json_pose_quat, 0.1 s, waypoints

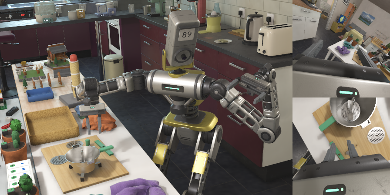R 500 -204 136, 27 21 -94, 62 -79 1, 36. L 310 396 326, 96 -24 -12, -20 -94 27, 110. Base. Camera 1752 764 878, -82 -46 -36, -47 88 -5
{"right": {"position": [0.500, -0.204, 0.136], "rotation": [0.054, -0.931, -0.321, -0.164], "gripper": 0.036}, "left": {"position": [0.310, 0.396, 0.326], "rotation": [0.170, 0.749, 0.012, 0.640], "gripper": 0.110}, "base": [0.000, 0.000, 0.000]}

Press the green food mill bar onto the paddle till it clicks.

{"right": {"position": [0.443, -0.217, 0.120], "rotation": [0.074, -0.887, -0.429, -0.155]}, "left": {"position": [0.309, 0.397, 0.326]}, "base": [0.001, 0.000, 0.000]}
